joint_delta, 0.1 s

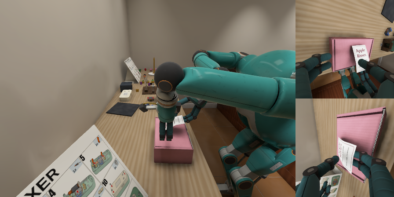R joints 124 10 -82 79 -120 84 92, 523 198 157, 63 6 -77, -76 -11 -64, 27, tips 0 -22 145, 12 23 147, -12 21 146. L joints 99 73 -64 65 -63 90 -73, 595 313 182, 0 -42 -91, -1 -91 42, 60, tips 0 39 137, 12 -38 139, -12 -38 139. Torso joints 417. Base. Camera 620 730 479, 8 -91 -40, -100 -7 -3

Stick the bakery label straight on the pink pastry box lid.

R497498497496497496499499t500500500i500500500m500500500 L500500500500500500500501t500500500i500499500m500500500 B500500500
